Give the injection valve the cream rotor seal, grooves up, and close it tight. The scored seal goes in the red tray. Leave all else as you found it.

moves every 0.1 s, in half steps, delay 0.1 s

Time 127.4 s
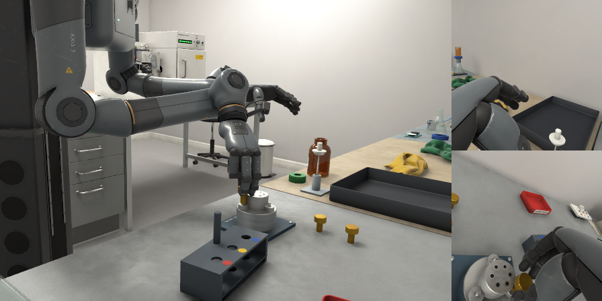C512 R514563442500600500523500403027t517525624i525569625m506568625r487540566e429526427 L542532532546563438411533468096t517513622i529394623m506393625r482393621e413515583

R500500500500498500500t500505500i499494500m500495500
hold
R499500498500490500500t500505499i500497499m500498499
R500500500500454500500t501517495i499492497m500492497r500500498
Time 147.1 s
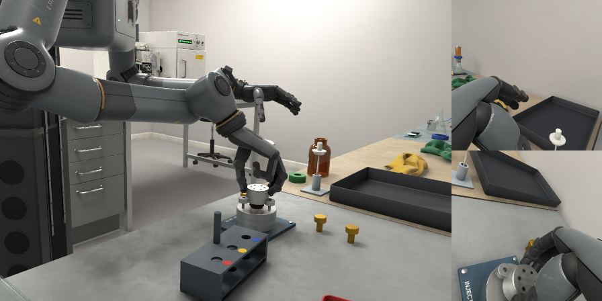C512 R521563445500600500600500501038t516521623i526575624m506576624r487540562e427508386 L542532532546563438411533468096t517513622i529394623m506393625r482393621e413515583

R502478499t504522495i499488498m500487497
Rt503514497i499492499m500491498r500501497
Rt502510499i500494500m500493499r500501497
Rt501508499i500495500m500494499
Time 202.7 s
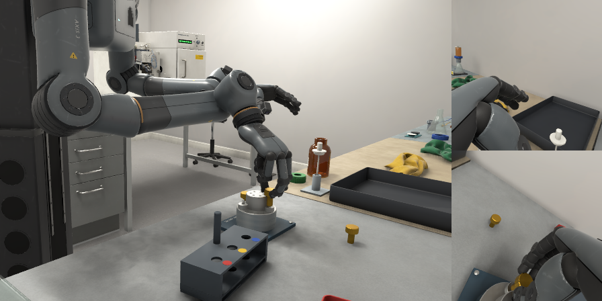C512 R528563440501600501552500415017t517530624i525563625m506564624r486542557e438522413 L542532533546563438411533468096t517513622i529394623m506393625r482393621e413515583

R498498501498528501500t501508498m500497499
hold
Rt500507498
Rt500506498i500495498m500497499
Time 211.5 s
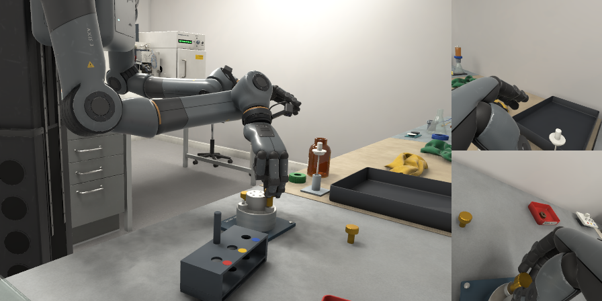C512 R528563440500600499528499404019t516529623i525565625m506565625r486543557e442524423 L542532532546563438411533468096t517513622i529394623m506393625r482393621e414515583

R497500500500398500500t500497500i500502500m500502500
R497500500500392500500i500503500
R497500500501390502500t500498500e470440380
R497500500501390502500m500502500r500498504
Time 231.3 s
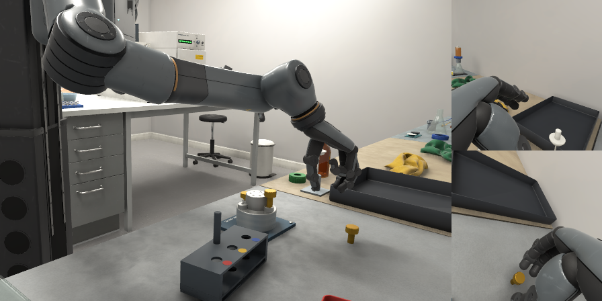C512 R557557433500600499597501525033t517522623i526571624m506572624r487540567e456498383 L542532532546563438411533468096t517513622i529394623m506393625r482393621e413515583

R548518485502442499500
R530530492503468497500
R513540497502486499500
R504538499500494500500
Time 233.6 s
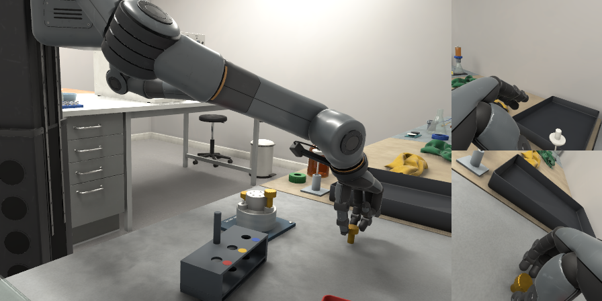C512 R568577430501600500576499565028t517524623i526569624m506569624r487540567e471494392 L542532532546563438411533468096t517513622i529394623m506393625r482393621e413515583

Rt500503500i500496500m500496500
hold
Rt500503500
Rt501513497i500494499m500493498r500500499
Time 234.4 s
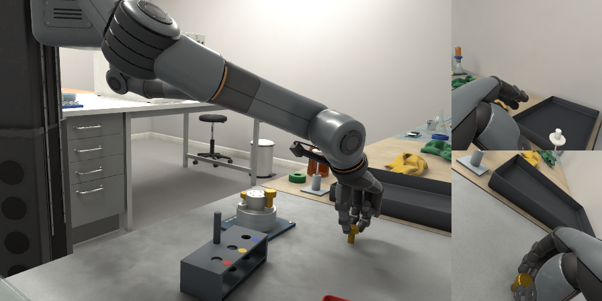C512 R568577430501600500576499565015t517532622i525563624m506564624r487540564e471494392 L542532532546563438411533468096t517513622i529394623m506393625r482393621e413515583

R500452497500456500500t502523492i499487496m500486495r500500497
R500424497500432500500t501517494i499490497m500489496r500500497
R498408501500414500500t501512497i499493498m500492497r500500497
R492406507500402500500t500508498i500495499m500494498
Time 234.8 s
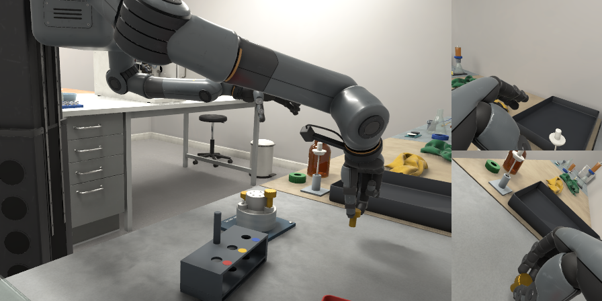C512 R568565429501600500546500589016t517531623i525563624m506563625r487540561e476489391 L542532532546563438411533468096t517513622i529394623m506393625r482393621e413515583

R479420513501398502500t500505499i500497499m500495498r500501497
R457450524501396502500t500504499i500498500m500496499
R438480532500396503500t500503499i500499500m500497499r500501499
R428494536498394501500t500503499r500501501e525492529
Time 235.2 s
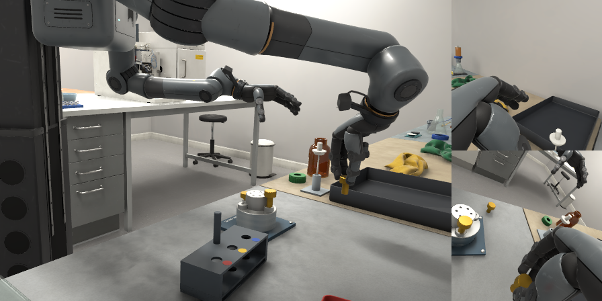C512 R561552433502600501472500596018t517529623i525563625m506563625r487541557e486482398 L542532532546563438411533468096t517513622i529394623m506393625r482393621e413515583

R426496537498394501500t500502500i500499500m500498499r500500502e517492523
R426498537498396501500t500502500r500500503e513498518
R428498539500396503500r500500503
R429496537498394501500i500500499e509492508
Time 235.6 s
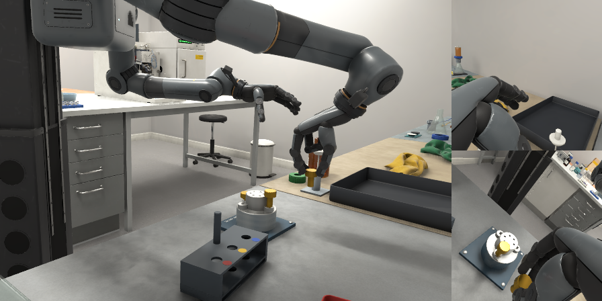C512 R546551441502600501412501548019t517528624i525563625m506563625r487541560e489481402 L542532532546563438411533468096t517513622i529394623m506393625r482393621e413515583

R431496539498394501500t500502499r500500502e518464503
R429498537498398501500r500499502e524450503
R431500533498404501500t500503499i500499500e524448506
R443506528498416501500t501508499i500497500m500496499e519464513
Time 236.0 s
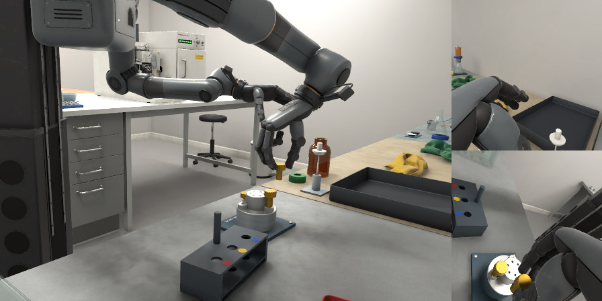C512 R531551450502600501404502472019t517528623i525564624m506563625r487541562e493475403 L542532532546563438411533468096t517513622i529394623m506393625r482393621e414515583

R459514520498430501500t502515496i499493498m500493497r500500499e513486515
R476526512500446503500t502522493i499490497m500489495r500500497e507504518
R493532504500464503500t501517495i499492498m500491496
R498522501500482500500t501512496i500494498m500493497r500500497
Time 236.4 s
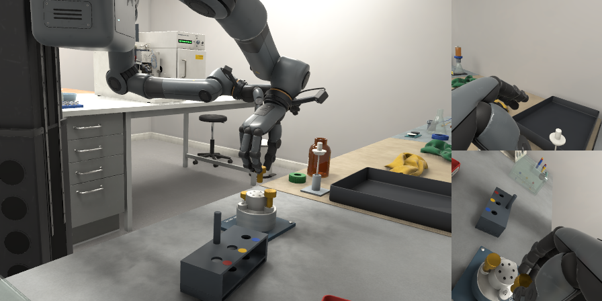C512 R523555454500600501428501430016t517530623i525563624m506563624r487541561e496471406 L542532532546563438411533468096t517513622i529394623m506393625r482393621e414515583

Rt501510498i500495499m500494498r500501497
Rt500507498i500497499m500495498
R500498500500500500500t500506499m500496499r500501498
Rt500505499i500498500m500497499r500501499
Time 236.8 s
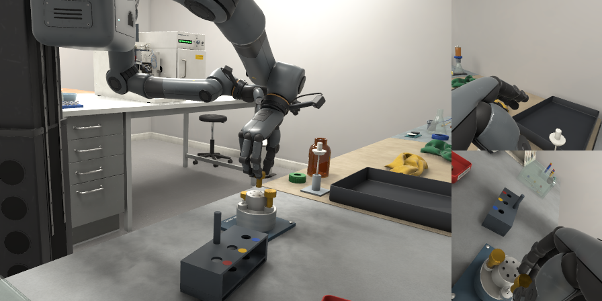C512 R523557454500600501432501427017t517529623i525563624m506563624r487542558e496472407 L542532532546563438411533468096t517513622i529394623m506393625r482393621e413515583

Rt500503499i500499500m500498499r500501500
R502500499t500502499r500500502
R500502497i500500499m500498499r500499503
R500506497t500502500r500499504
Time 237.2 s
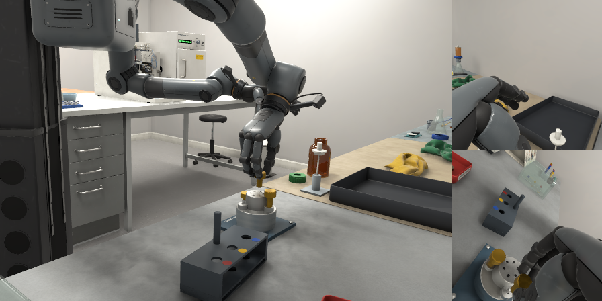C512 R523557454500600501432501427019t517528623i525563625m506563624r487542558e496472407 L542532532546563438411533468096t517513622i529394623m506393625r482393621e413515583

R500510497t500506499i500498500m500497499
R499512498t501512497i500495499m500494498r500500501
R499512498t502520494i499491498m500491496r500500499
R500512500t502518494r500500497
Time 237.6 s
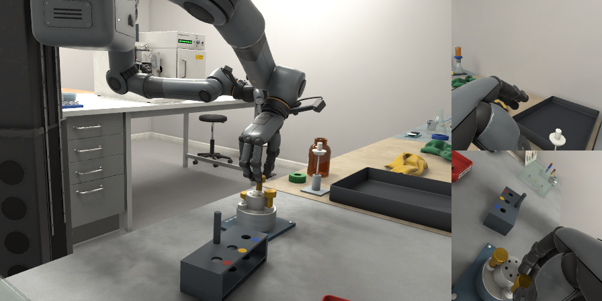C512 R523559453500600501432501427017t517529623i525563624m506563624r487541561e495473407 L542532532546563438411533468096t517513622i529394623m506393625r482393621e413515583

R500510500t501514496i499493498m500492497
R500510500t501510498i500495499m500493498r500501497
R500508500t500508498i500496499m500494498
R500504500t500506499i500497499m500495499
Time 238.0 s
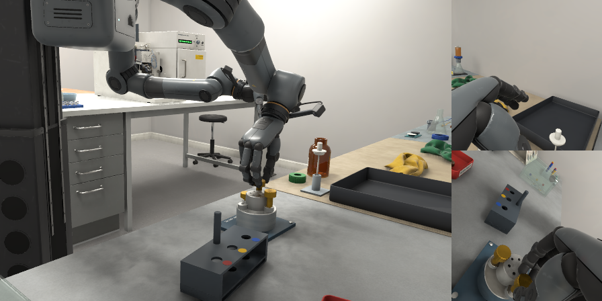C512 R523562453500600501432501427017t517529623i525563625m506563625r487542558e495474408 L542532532546563438411533468096t517513622i529394623m506393625r482393621e413515583

Rt500505499m500496499
Rt500504499i500499500m500497499r500500501
Rt500503499r500499502
R502500499500506500500t501504499r500499503
R500502500500532500500t501508498i500496499m500495498
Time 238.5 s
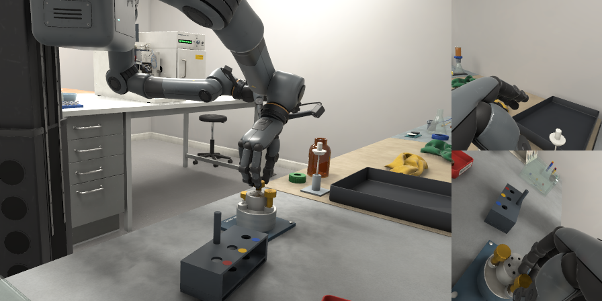C512 R523562453500600501431501427018t517528623i525563625m506563625r487542558e495474408 L542532532546563438411533468096t517513622i529394623m506393625r482393621e413515583

R500504500500564500500t502513497i500494498m500493497r500501500
R500504500502590499500t502514496m500492497r500501498
R499502498502604499500t502515496i500493498m500491497e481508466
R499502498500610500500t501516496i499492498r500501498
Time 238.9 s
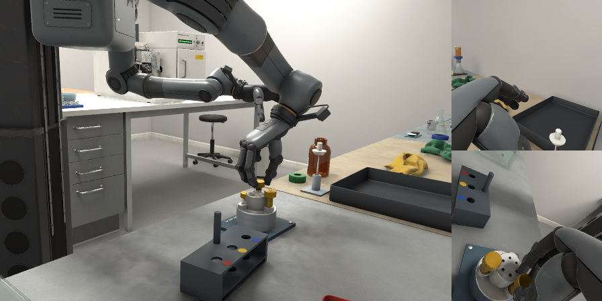C512 R523562453501600501404501471016t517530623i525563624m506563625r487542559e493477406 L542532532546563438411533468096t517513622i529394623m506393625r482393621e413515583

R499502498501612502500t502517495m500490496
R499502498503612500500t501516495r500500499e458500436
R497504500502610499500t501513496i500494498m500492497r500500499
R498502501500610500500t501509497i500495498m500494497
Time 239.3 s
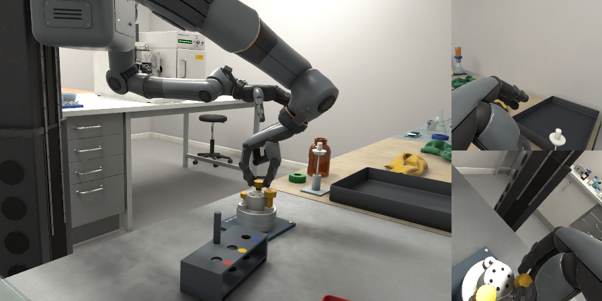C512 R523562453501600500414501552016t517530623i525563625m506563625r486543557e486477394 L542532532546563438411533468096t517513622i529394623m506393625r482393621e414515583

R500502500503612500500t501508498i500496499m500495498e438484432
R500504500502612499500m500494498
R499504498502608499500t501514496i500494498m500492497
R499504498502594499500t502520494i499490497m500489496
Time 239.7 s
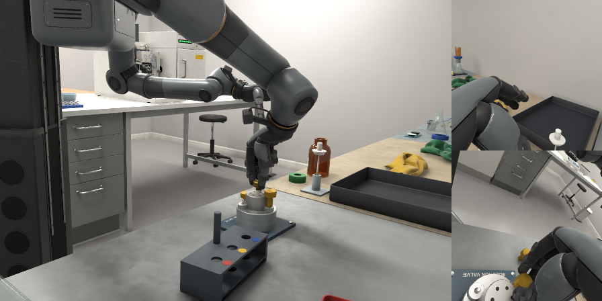C512 R523562453501600499480501598017t517529623i525563625m506563624r486543556e473474380 L542532532546563438411533468096t517513622i529394623m506393625r482393621e414515583

R500504500502580499500
R500502500502574499500e442524476
R500502503503574500500t501519494e420566484
R498502504502576499500t501517494i499491497m500490496
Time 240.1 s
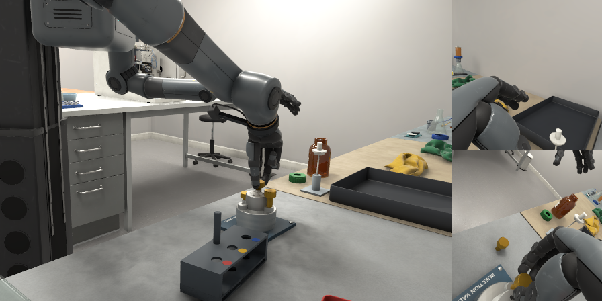C512 R522562453501600500540500592016t518530623i525563624m506563624r486543556e462473372 L542532533546563438411533468096t517513622i529394623m506393625r482393621e413515583

R498502504502578499500t501516495i500493498m500492497
R500502503502590499500t501513496i500494498e406610539
R500502503500604500500m500493497
R501502502499612498500
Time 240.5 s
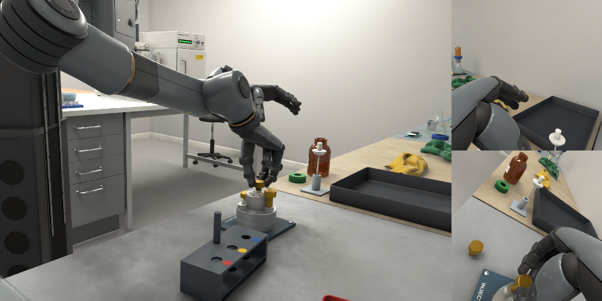C512 R522562453500600500586500550016t517529623i525562624m506563624r486543556e443493375 L542532532546563438411533468096t517513622i529394623m506393625r482393621e414515583

R501502502499614498500t502514496m500492497e451602603
R501502502499614498500t502517495i500493498m500491497
R501502502499612498500t502519494i499492497m500490496
R500500500500612500500e512558624
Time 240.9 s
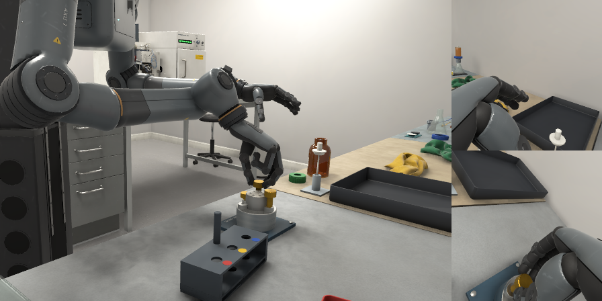C512 R523562453500600500595500469016t517529623i525562624m506563624r486543556e432515396 L542532532546563438411533468096t517513622i529394623m506393625r482393621e414515583

R503500500500612500500
R503502500498612501500e541524618
R500500500498604501500t503521494i499492498m500489496
R498500501497564500500t503521493i499491498
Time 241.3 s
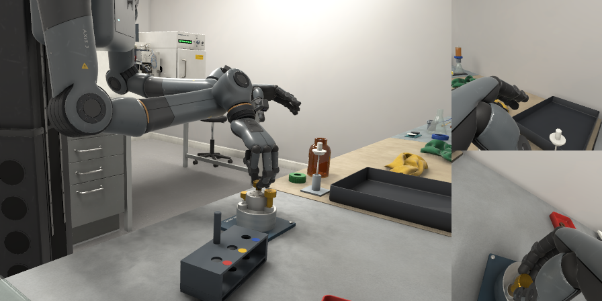C512 R523563452500600501541500409016t516530623i525562624m506563624r486543556e437524422 L542532533546563438411533468096t517513622i529394623m506393625r482393621e413515583

hold
R498500501500504500500t502518494i499491497m500490496
Rt502514496i500493498m500491497
Rt501509498i500496499m500494498
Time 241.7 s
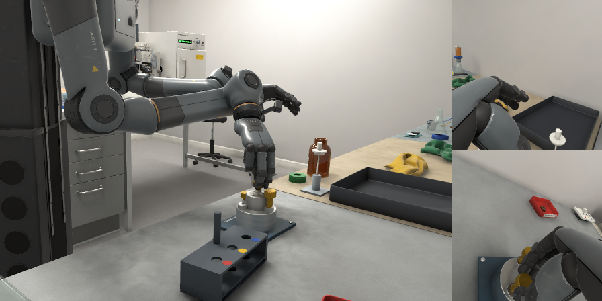C512 R523563452500600500522500403016t517530623i525563625m506563625r486543556e440525431 L542532532546563438411533468096t517513622i529394623m506393625r482393621e413515583

Rt500503499i500498499m500498499
R500502500500490500500t499500500i500501500m500501500
R500502500500454500500t500499500i500501500m500501500e487498445
R498502501500416500500t500498500i500502500m500502500
